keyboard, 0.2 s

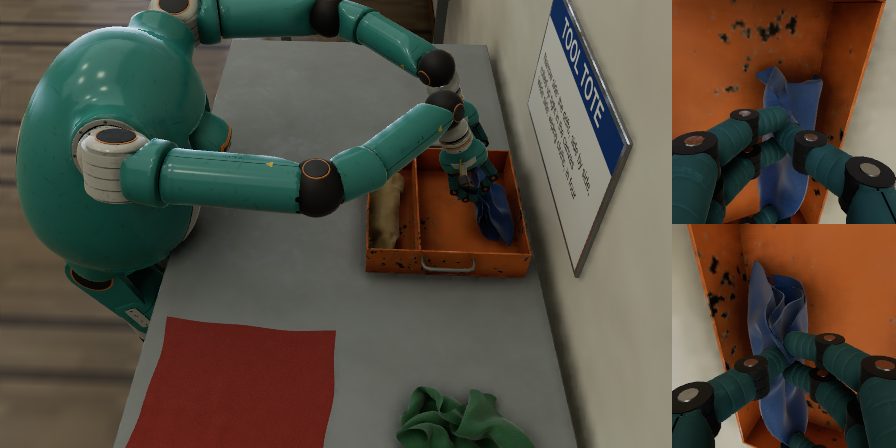R 288 911 988, 41 91 6, -91 41 6, 0, tips 0 -6 145, 12 8 145, -12 6 147. L 290 910 1086, 41 91 -10, 91 -41 1, 0, tips 0 4 146, 12 -6 147, -12 -5 147. Base. Camera 1022, 0 71 70, 100 0 0

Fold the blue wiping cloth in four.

R> a1 r12 j1 L> a2 r12 j1
